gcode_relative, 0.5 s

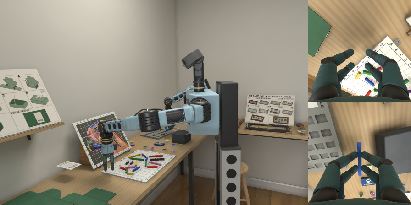R 240 -474 89, -1 -1 -100, -74 67 0, 5, tips 19 -10 131, 19 11 131, -19 11 130, -19 -10 131. L 559 203 68, 0 0 -100, 27 -96 0, 25, tips 19 21 131, 19 -21 131, -19 -21 131, -19 21 131. Base. Camera 211 1357 585, 8 -99 -15, -100 -7 -4

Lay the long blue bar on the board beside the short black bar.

T1 G91 G1 X76.0 Y116.1 Z-0.2 A0.1 B0.3 C7.3 S0.0
T2 G91 G1 X0.0 Y0.0 Z0.0 A0.0 B0.0 C0.0 S25.4
